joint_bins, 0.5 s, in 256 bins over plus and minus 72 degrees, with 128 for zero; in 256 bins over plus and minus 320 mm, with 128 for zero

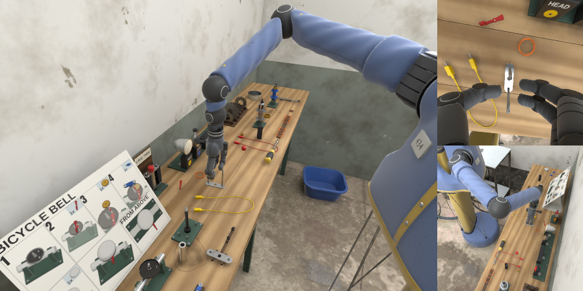R joints 106 52 -126 116 -66 -2 -110, 652 -351 73, 0 -2 -100, -16 -99 2, 29, tips 0 -26 158, 15 25 160, -15 25 160. Torso joints 777. Base. Camera 509 473 736, 13 -83 -54, -99 -17 2

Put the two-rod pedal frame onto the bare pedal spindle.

115 128 133 123 130 121 124 48 128 128 128 128 128 128 128 128 128 130 128 128 128
